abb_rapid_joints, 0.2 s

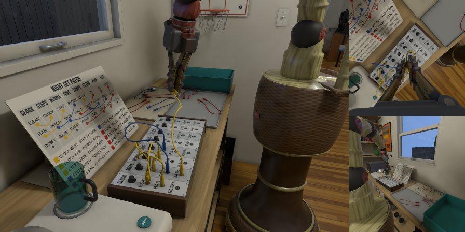R joints -32 8 62 41 -14 68 -81, 634 300 1093, 14 -17 -98, -88 -47 -4, 8. Torso joints 286. Base. Camera 687 1012 1318, -7 -90 -42, -100 8 0
MoveAbsJ [-31.5,8.2,61.7,41.0,-13.6,67.8,-80.9], vmax, fine, tool0;
g_MoveTo 7.8;
Set_torso [285.9];
Set_base [0.0,0.0,0.0];

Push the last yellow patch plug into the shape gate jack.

MoveAbsJ [-36.4,6.1,64.2,42.7,-27.9,63.6,-83.2], vmax, fine, tool0;
g_MoveTo 0.0;
